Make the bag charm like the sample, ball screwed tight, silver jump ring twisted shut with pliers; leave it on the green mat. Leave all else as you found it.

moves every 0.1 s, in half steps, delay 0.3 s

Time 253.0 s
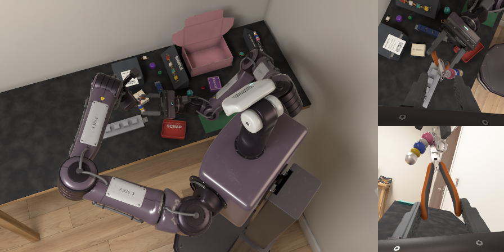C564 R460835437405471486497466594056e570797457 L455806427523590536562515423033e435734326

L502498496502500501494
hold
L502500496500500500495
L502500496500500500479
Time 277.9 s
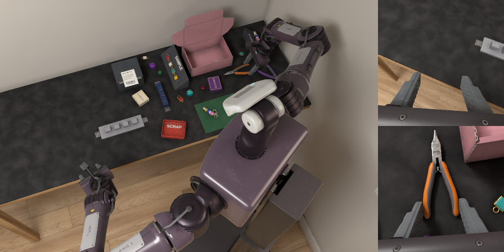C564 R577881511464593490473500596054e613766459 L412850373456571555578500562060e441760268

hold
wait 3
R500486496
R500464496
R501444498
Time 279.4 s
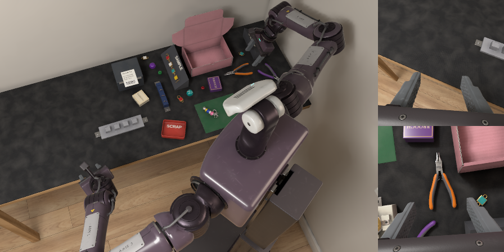C564 R577856511464593490473500596076e623755453 L412850373456571555578500562060e441760268

hold
hold
hold
R501498498
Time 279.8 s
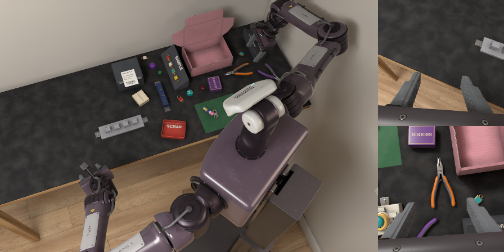C564 R577851511464593490473500596076e624754452 L412850373456571555578500562060e441760268

hold
hold
hold
hold
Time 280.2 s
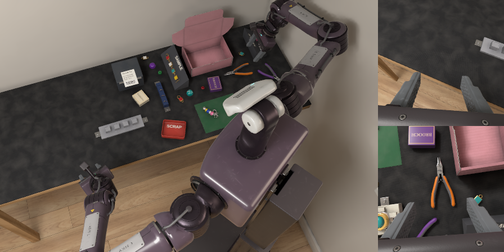C564 R577851511464593490473500596076e624754452 L412850373456571555578500562060e441760268

hold
hold
hold
hold
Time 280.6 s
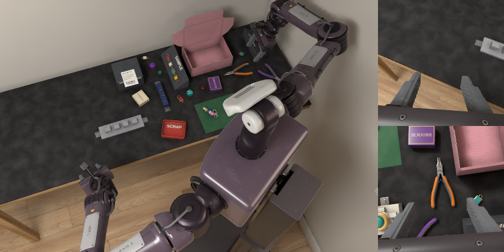C564 R577851511464593490473500596076e624754452 L412850373456571555578500562060e441760268

done
